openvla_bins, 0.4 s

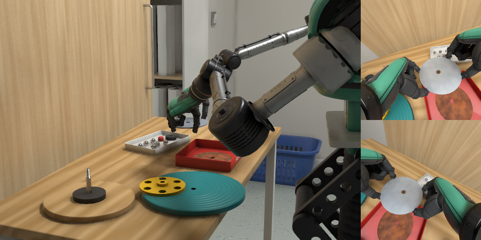R 37 -3 1540, -6 99 -11, -97 -4 25, 31, tips 15 15 125, 15 79 126, 6 43 75, -10 40 66, -21 39 59. L 10 24 1437, 9 82 57, 97 5 -23, 31, tips 15 -15 125, 15 -78 126, 6 -44 75, -10 -40 66, -21 -39 60. Base. Camera 1292, -1 -97 -25

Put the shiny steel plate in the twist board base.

128 128 128 128 128 128 40 128 128 127 128 128 127 128 128 128 128 128 128 128 128 128 128 128 128 128 128 128 43 128 128 127 129 128 127 128 128 128 128 128 128 128 128 128 130 141 134
